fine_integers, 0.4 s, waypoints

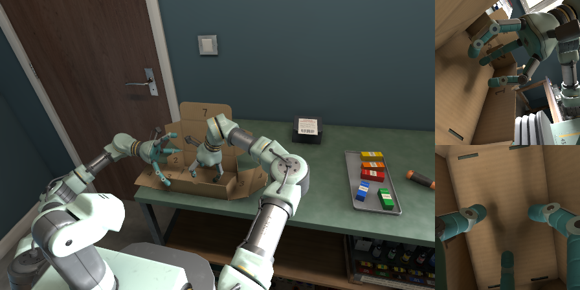R 568 12 876, 7 38 -92, 78 -60 -18, 67, tips 0 -35 146, 30 17 147, -48 28 149. L 568 98 933, 0 -99 -10, 0 -10 99, 142, tips 0 98 135, 89 -50 134, -90 -51 134. Base. Camera -129 -316 1580, 74 27 -61, 28 -96 -9
56813,1219,87603,-25325,-11960,-3353,6742,0,-3525,14646,3003,1719,14659,-4790,2761,14942,56751,9815,93285,16743,38,38,14210,0,9836,13513,8906,-5037,13373,-9016,-5067,13352,0,0,0

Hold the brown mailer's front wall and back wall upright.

56616,-1662,91038,-28451,-8678,-3336,5641,0,-3596,14641,3130,1779,14652,-3190,1861,14642,56727,9888,93306,16753,71,68,14210,0,9777,13492,8670,-5061,13516,-8681,-5042,13512,-7,-7,2
